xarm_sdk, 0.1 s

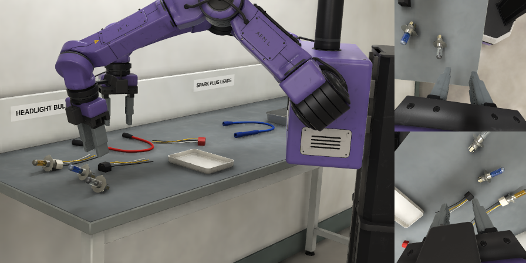R 570 -54 149, -2 4 -100, 89 45 0, 48. L 560 187 141, -15 -21 -97, -78 62 -2, 39. Base. Camera 155 1593 557, 12 -96 -25, -99 -13 4
right.set_servo_cartesian([570.4, -54.4, 148.8, -179.9, -2.5, 117.0])
right.set_gripper_position(438)
left.set_servo_cartesian([560.3, 187.5, 141.0, -178.9, -14.9, -128.8])
left.set_gripper_position(350)
base.move(0.0, 0.0, 0.0)

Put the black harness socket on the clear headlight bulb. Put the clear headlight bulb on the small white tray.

right.set_servo_cartesian([591.9, -71.1, 121.6, -179.9, -3.0, 83.5])
left.set_servo_cartesian([589.0, 151.5, 120.7, -179.5, -16.4, -121.6])
